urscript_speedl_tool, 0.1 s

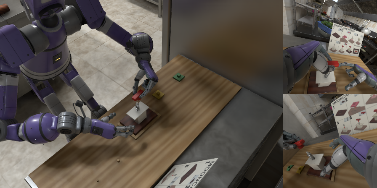R -119 874 618, 60 49 64, 73 0 -69, 94, tips 15 -7 124, 24 101 125, 6 101 125, -10 40 66. L -44 785 689, -46 62 -64, -81 0 59, 9, tips 15 -28 124, 16 -59 125, 7 -45 63, -10 -43 56. Base. Camera 973, -3 75 66, 100 5 0

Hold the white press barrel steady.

speedl(in_tool([-0.002, -0.003, -0.003, 0.00, 0.01, 0.03]), a=5) # right
rq_move(6) # right
set_thumb([0.000, 0.000, 0.000]) # right
set_index([0.000, 0.000, 0.000]) # right
set_middle([0.000, 0.000, 0.000]) # right
set_ring([0.000, 0.000, 0.000]) # right
speedl(in_tool([-0.025, 0.007, 0.042, -0.15, 0.03, 0.10]), a=5) # left
rq_move(255) # left
set_thumb([0.000, 0.000, 0.000]) # left
set_index([0.000, 0.000, 0.000]) # left
set_middle([0.000, 0.000, 0.000]) # left
set_ring([0.000, -0.013, -0.007]) # left
set_base([0.000, 0.000, 0.00])
